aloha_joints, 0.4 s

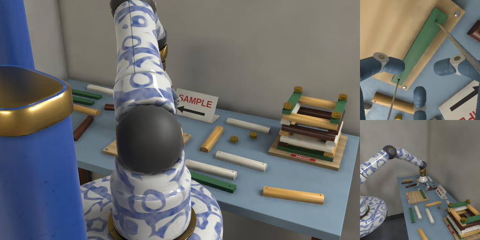R joints -49 58 -16 68 15 56 19, 515 377 873, 2 -1 -100, 97 22 1, 40, tips 0 -30 132, 24 14 131, -24 13 131. Torso joints 562. Base. Camera -377 -403 1463, 70 55 -46, 61 -79 0
[-0.849, 1.007, -0.275, 1.181, 0.259, 0.980, 0.330, 0.28, 0.000, -0.030, 0.132, 0.024, 0.014, 0.131, -0.024, 0.013, 0.131, 0.562, 0.000, 0.000, 0.000]

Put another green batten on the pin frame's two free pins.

[-0.855, 0.792, -0.299, 1.267, 0.214, 1.113, 0.329, 0.29, 0.000, -0.031, 0.132, 0.023, 0.014, 0.132, -0.024, 0.014, 0.132, 0.562, 0.000, 0.000, 0.000]
